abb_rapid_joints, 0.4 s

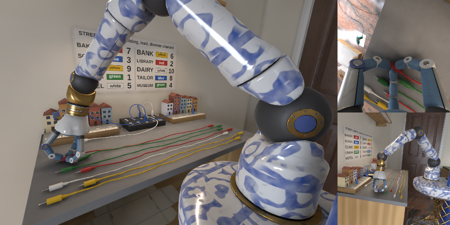R joints -42 42 -11 92 32 42 100, 484 359 5, 0 28 -96, 2 -96 -28, 12, tips 0 -17 131, 11 6 131, -12 6 131. Torso joints 492. Base. Camera -45 341 279, 80 -55 -25, -56 -83 4
MoveAbsJ [-41.6,42.1,-10.7,91.5,32.0,41.9,99.8], vmax, fine, tool0;
g_MoveTo 12.3;
Set_thumb [0.0,-16.8,130.8];
Set_index [11.2,5.7,131.3];
Set_middle [-11.8,5.6,131.4];
Set_torso [492.4];
Set_base [0.0,0.0,0.0];

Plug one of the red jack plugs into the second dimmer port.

MoveAbsJ [-41.1,38.4,-11.6,92.9,31.1,44.4,100.0], vmax, fine, tool0;
g_MoveTo 0.0;
Set_thumb [0.0,-7.9,125.5];
Set_index [-1.8,-1.1,120.5];
Set_middle [3.0,-1.3,120.5];
